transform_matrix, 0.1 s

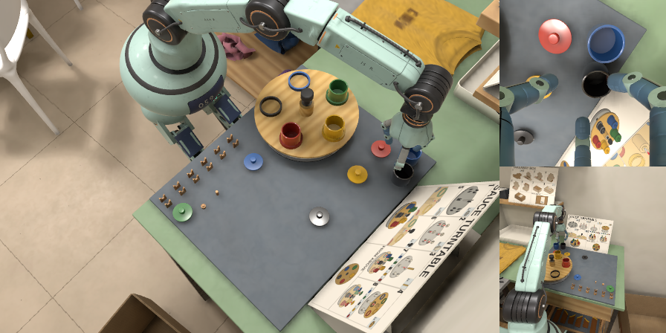R 617 141 124, 0 1 -100, 100 -7 0, 59, tips 0 -37 147, 32 19 147, -32 19 147. Base. Camera 797 -463 1171, -36 27 -89, 71 70 -7
matrix: 0.072 0.997 0.002 0.617 0.997 -0.072 0.008 0.141 0.008 0.001 -1.000 0.124; gripper: 0.059; thumb: 0.000 -0.037 0.147; index: 0.032 0.019 0.147; middle: -0.032 0.019 0.147
base: 0.000 0.000 0.000

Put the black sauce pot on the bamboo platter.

matrix: 0.065 0.998 0.014 0.642 0.998 -0.065 0.004 0.136 0.005 0.014 -1.000 0.099; index: 0.033 0.019 0.147; middle: -0.032 0.018 0.147
